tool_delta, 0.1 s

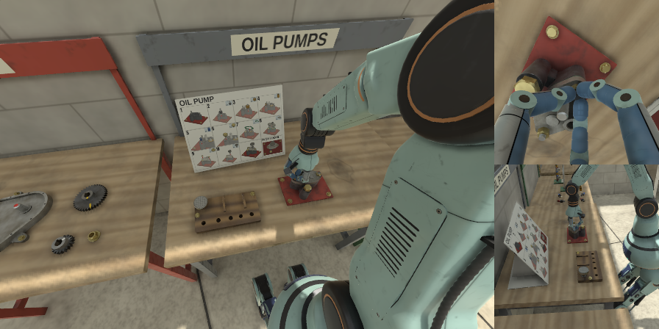R 186 550 372, 0 100 0, -25 0 97, 7, tips 0 -10 144, 12 2 145, -7 10 145. Base. Camera 633, 0 79 61, 100 0 0

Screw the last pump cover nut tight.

R500500502500500484493t500494501i500504499m496499499
